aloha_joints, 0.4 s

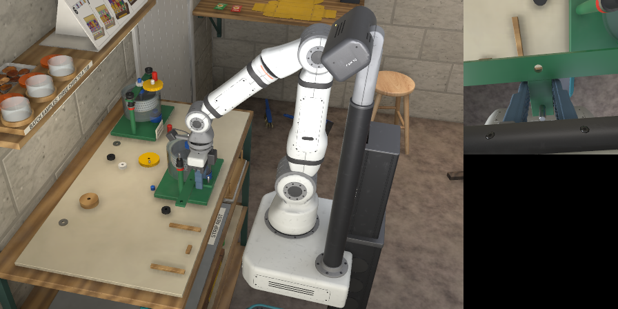R joints -6 -8 142 1 46 3, 335 30 172, 1 1 -100, 4 -100 -1, 27. Torso joints 530. Base. Camera -55 1167 1166, 20 -78 -60, -97 -26 1
[-0.102, -0.143, 2.472, 0.015, 0.804, 0.053, 0.25, 0.530, 0.000, 0.000, 0.000]

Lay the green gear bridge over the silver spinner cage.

[0.244, -0.134, 2.323, -0.004, 0.944, -0.271, 0.16, 0.531, 0.000, 0.000, 0.000]
